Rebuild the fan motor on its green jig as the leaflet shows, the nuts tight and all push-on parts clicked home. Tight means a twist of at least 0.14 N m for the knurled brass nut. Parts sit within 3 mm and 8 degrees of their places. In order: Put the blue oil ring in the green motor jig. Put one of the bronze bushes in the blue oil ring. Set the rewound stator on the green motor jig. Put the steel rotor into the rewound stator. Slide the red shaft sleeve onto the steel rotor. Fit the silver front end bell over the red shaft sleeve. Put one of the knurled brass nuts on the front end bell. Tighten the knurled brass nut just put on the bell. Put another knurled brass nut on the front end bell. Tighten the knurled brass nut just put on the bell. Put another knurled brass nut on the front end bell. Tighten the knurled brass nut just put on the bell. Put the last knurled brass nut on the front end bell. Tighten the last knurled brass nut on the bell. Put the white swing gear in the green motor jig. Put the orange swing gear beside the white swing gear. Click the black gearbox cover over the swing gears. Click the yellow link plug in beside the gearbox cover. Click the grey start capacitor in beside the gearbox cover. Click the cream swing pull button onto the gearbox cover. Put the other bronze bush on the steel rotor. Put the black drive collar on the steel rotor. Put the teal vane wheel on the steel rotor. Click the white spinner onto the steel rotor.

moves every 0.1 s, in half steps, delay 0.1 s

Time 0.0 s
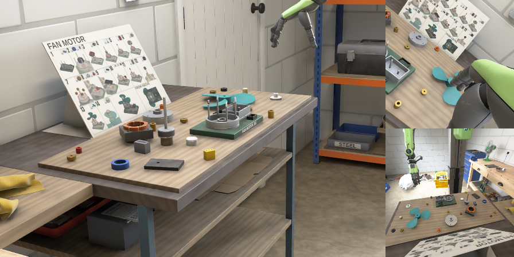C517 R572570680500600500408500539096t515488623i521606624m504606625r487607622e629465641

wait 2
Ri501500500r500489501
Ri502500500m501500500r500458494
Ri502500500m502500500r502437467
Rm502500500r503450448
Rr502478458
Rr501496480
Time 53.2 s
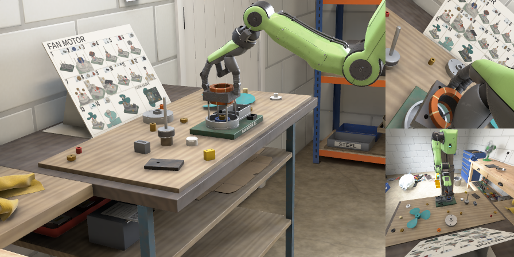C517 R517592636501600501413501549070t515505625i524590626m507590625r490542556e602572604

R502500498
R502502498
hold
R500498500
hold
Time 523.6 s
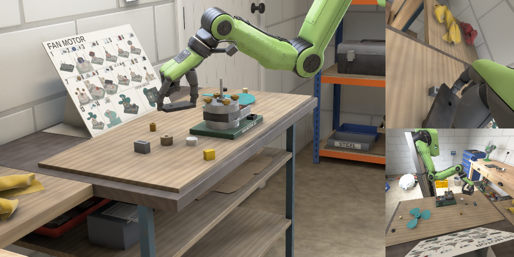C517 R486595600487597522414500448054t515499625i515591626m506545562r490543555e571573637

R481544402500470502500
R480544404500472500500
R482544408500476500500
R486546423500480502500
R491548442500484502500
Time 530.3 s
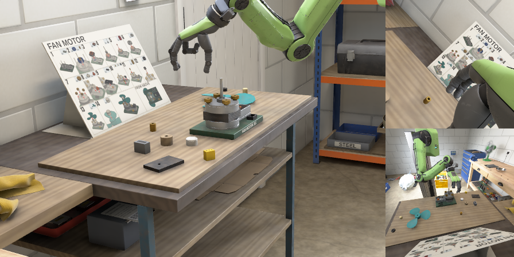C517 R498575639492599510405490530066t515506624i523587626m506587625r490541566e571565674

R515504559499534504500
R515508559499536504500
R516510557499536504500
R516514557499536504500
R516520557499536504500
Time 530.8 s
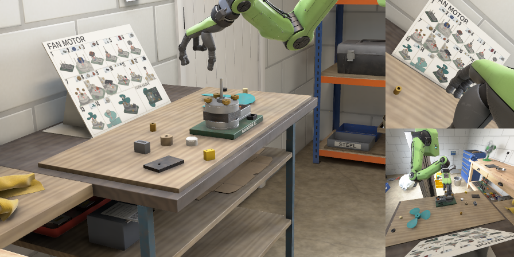C517 R502577654492599511420487559066t515506624i523587626m506587625r490541566e574559685

R514522555499536504500
R513520549502532502500
R512518540502526502500
R507510523502514502500
hold
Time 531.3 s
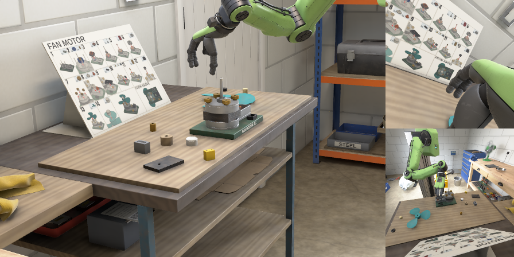C517 R505582666492599513439485578066t515506624i523587626m506587625r490541566e576556691

hold
R500500500
hold
B500500505
B500500515
B500500527
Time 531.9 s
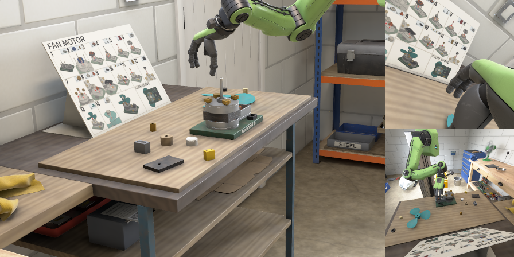C517 R505582666492599513440485578066t515506624i523587626m506587625r490541566e576556691

B500500538
R499498496 B500500548
B500500557
B500500564
B500500570
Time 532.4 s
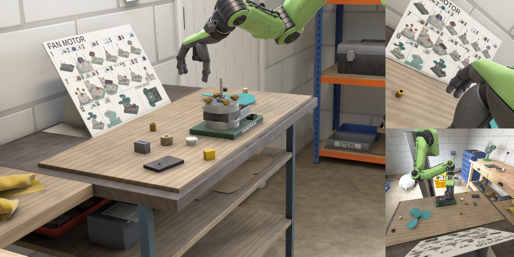C517 R497582638490599511426485565066t515506624i523587626m506587625r490541566e562556676

R500500498500500500500 B500500576
B500500579
B500500582
B500500582
B500500580
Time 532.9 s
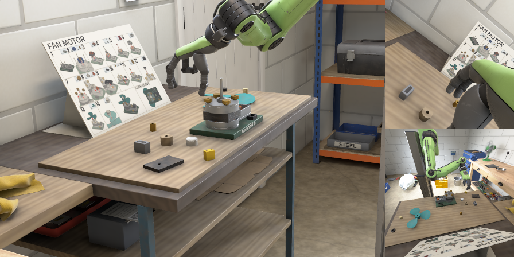C517 R495582599487599508411485544066t515506624i523587626m506587625r490541566e549556655

B500500577
B500500572
B500500567
B500500559
B500500551
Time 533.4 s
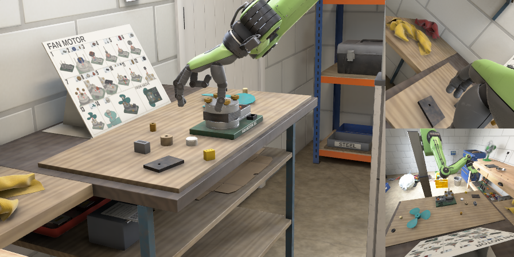C517 R503582560485599504403485519066t515506624i523587626m506587625r490541566e540556627

R500500502 B500500541
B500500531
B500500519
B501500509
R500500502500502500500 B506500502
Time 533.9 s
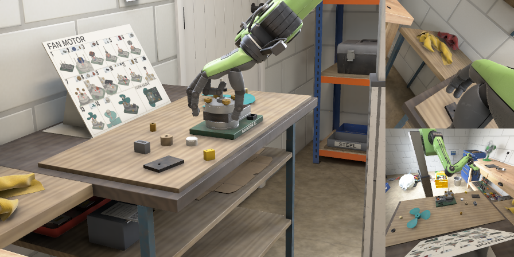C517 R510582543485599503401485507066t515506624i523587626m506587625r490541566e539556612

B515500499
B526500499
B537500500
B548500501
B556500501
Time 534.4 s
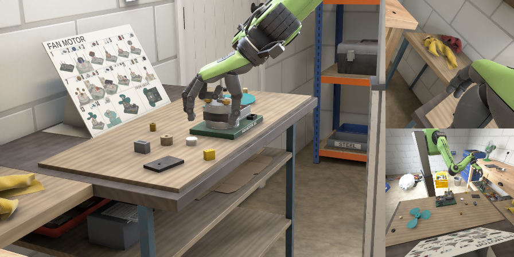C517 R506582529485599503401485508066t515506624i523587626m506587625r490541566e535556598

B562500500
B565500500
B567500500
B567500500
B566500500
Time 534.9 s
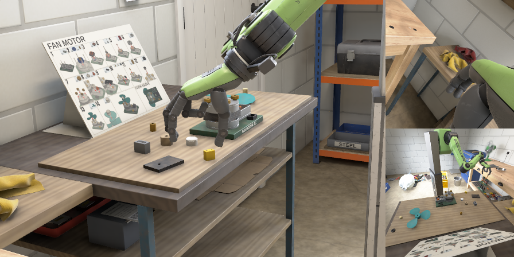C517 R499582499485599503401485508066t515506624i523587626m506587625r490541566e528556571

B561500500
B554500500
B546500500
B536500500
B525500500
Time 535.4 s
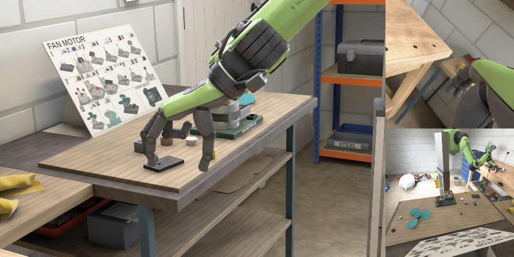C517 R491582469485599503401485508066t515506624i523587626m506587625r490541566e520556538

B514500500
B505500498
B500500489
B499500476
B499500463
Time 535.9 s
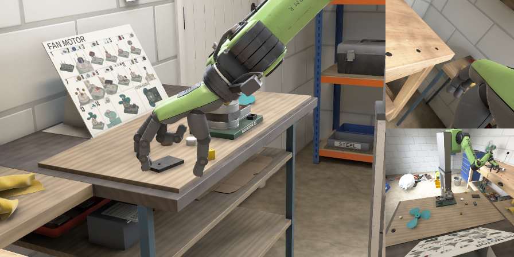C517 R489582470485599503402485511066t515506624i523587626m506587625r490541566e520556538

R500500502 B500500452
R500500502 B500500442
B500500433
B500500428
B500500423
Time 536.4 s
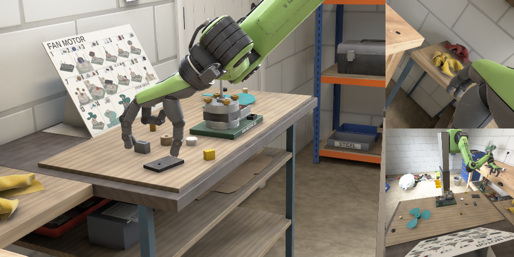C517 R479582497486599506406485529066t515506624i523587626m506587625r490541566e522556555

R500500500 B500500421
B500500420
B500500423
B500500427
B500500433
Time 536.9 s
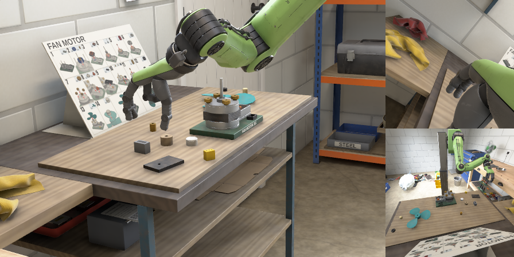C517 R475582540488599510418485555066t515506624i523587626m506587625r490541566e533556584

B500500440
B500500449
B500500460
B500500473
R500500498 B500500486
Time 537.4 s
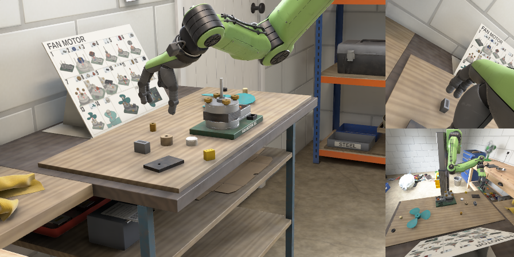C517 R480582569490599512430485570066t515506624i523587626m506587625r490541566e546556603

hold
R498498498
hold
hold
R502500500
hold
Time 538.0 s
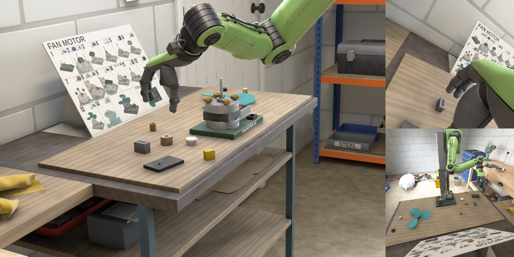C517 R480582570490599512431485570066t515506624i523587626m506587625r490541566e547556603

hold
hold
R499520508498506498500
R498542514496510497500
R498562512495508495500
R499568506493504495500
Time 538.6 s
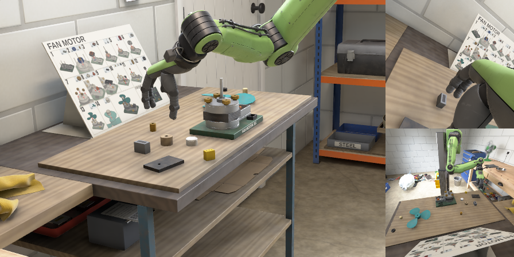C517 R480590572493599510434488574066t515506624i523587626m506587625r490541566e549558603

R500566502493502495500
R500558500493502495500
R500546500
R500536500496500497500
R500520500
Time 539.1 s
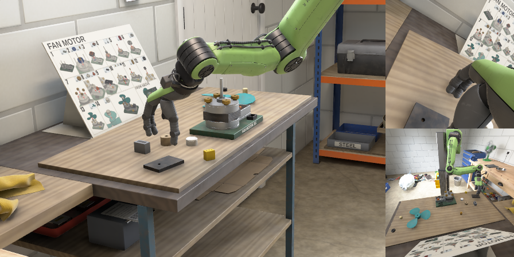C517 R480603572497600505435494575066t515506624i523587626m506587625r490541566e553561601

hold
hold
R500524500498496500500
R500546500496490497500
R502554500496488497500
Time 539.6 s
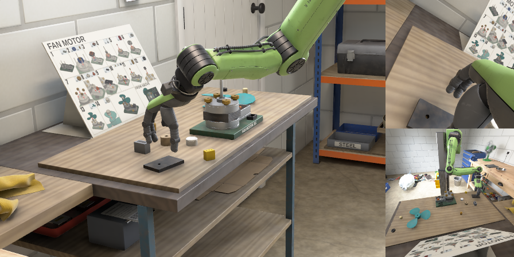C517 R480610572499600503432497573066t515506624i523587626m506587625r490541566e555563600

R500546500496490497500
R500536500496492499500
R500526500498494500500
hold
hold
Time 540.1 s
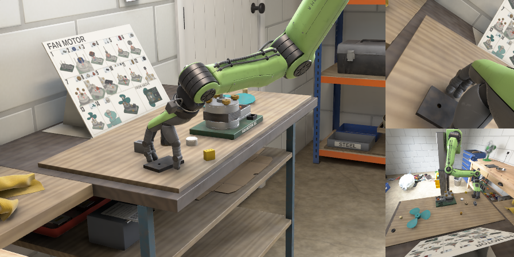C517 R480618572500600501427499569066t515506624i523587626m506587625r490541566e558564600

R500500500
hold
Rt500504500i500497500m500496500
Rt500505500i500496500m500495500
Ri500496500m500495500
Rt500505500i500496500m500495500
R500500500t500505500i500495500m500495500
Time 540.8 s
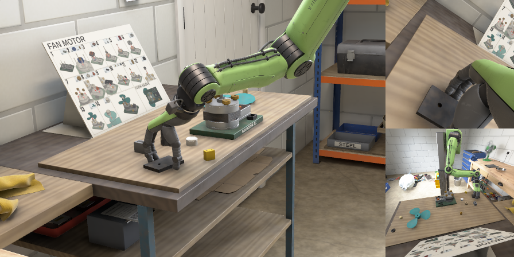C517 R480618572500600501427499569058t515509624i523583626m506581625r490541566e558564600

Ri500495500m500495500
Rt500505500i500495500m500495500
Ri500495500m500495500
Rt500501500i500495500m501500500
Rt500499500i500494500m500501500
Rt500508499i500497499m500496499r500500499
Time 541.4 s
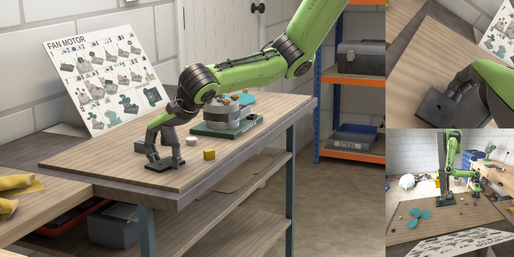C517 R480618572500600501427499569050t515511624i524576626m507576625r490541566e558564600

Rt501518498i499493498m499492498r500500497
Rt502525496i499490498m500489497
Rr500500497
Ri499489498m500489497r500500497
Ri499488498
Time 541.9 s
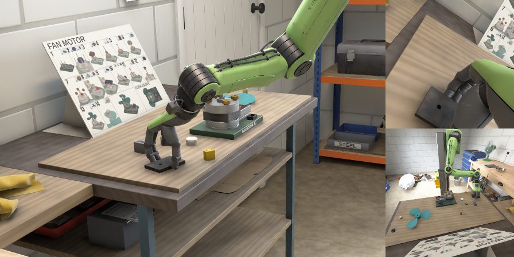C517 R480618572500600501427499569047t515513624i524575625m507575625r490541563e558564600

Rr500500497
R500496500
R500474498502506502500i499489498r500501497
R501446496504510503500
R501424480506504503500
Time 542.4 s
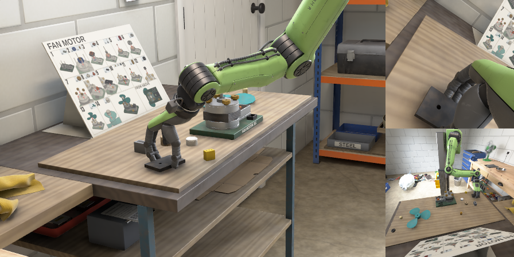C517 R480616572499600501428499570047t515513624i524575625m507575625r490541559e557564600

R502414464504494503500t502523496r500501498
R502412450502486500500
R503416442502478500500
R504420436500474500500
R504422438500472500500
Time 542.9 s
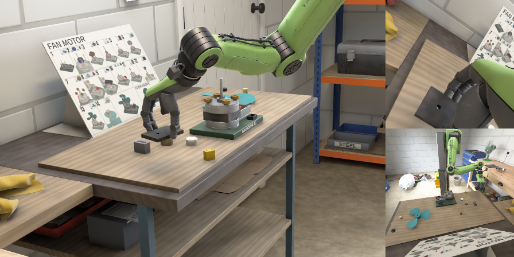C517 R480595562497600504424495564047t515513624i524575625m507575625r490542556e551563598

R502432446500474500500
R501442454500478500500
R502456462500482500500
R502466472500486500500
R500482484
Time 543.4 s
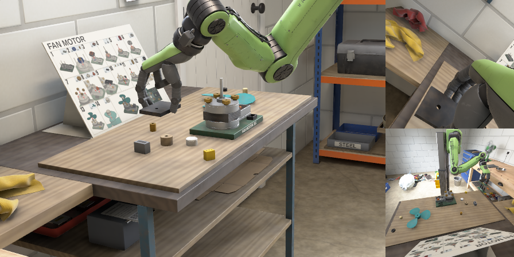C517 R480578549496600503412495547047t515513624i524575625m507575625r490542556e545564589

hold
R500500500
hold
hold
B500500496
B499500490
